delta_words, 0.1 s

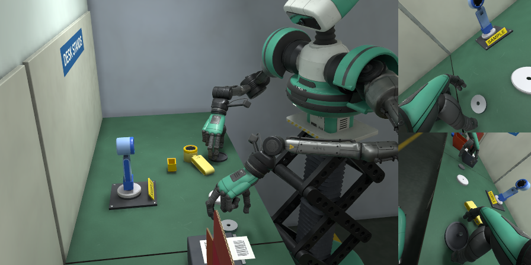R 66 634 1281, 0 100 0, -34 0 -94, 84, tips 15 -2 124, 24 97 126, 6 98 125, -10 40 66, -22 39 59. L 79 602 847, -1 100 0, 98 1 20, 77, tips 15 -1 124, 23 -93 125, 6 -93 125, -10 -40 66, -21 -39 60. Base. Camera 666, 0 40 92, 100 1 0

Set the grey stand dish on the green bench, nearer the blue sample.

R right 1 down 15 tipaway 0 close 9t500503501i500498501m500497500r500500500l500500500 L right 0 close 1t500500500m500500500l500500500 B500500500
